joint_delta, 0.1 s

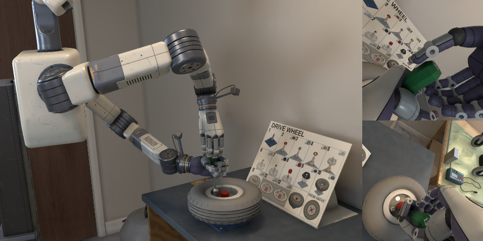R joints 106 13 -121 88 102 -80 162, 544 -60 1105, 2 34 -94, -7 -94 -34, 42, tips 14 17 124, 21 75 125, 4 74 125, -13 73 122, -28 76 109. L joints 42 21 -84 87 118 32 23, 560 -119 1054, 25 -97 -2, -97 -25 6, 17, tips 21 -7 125, 20 -40 70, 5 -39 70, -9 -35 63, -21 -38 54. Torso joints 880. Base. Camera 85 -1429 1562, 24 94 -24, 96 -26 -6

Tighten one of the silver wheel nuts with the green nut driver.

R501501500504499501503497t500502500i500499500m500500500r500501500l500501500 L521527507486317360687499t498499501i500501496m501500490r499498493l500500500 B500500500
